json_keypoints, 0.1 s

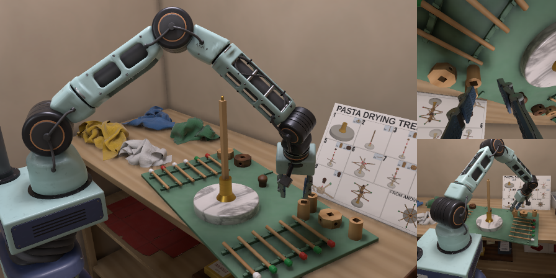R 591 -232 107, 35 34 -88, -69 72 1, 48. Base. Camera -174 -966 700, 51 77 -38, 82 -57 -5
{"arm": {"points": [549.1, -272.7, 211.5, 614.2, -256.6, 106.3, 567.0, -207.5, 106.7]}, "base": [0.0, 0.0, 0.000]}

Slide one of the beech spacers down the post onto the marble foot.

{"arm": {"points": [522.3, -318.7, 191.0, 605.4, -293.9, 101.4, 562.3, -241.4, 101.7]}, "base": [-0.1, 0.1, 0.000]}
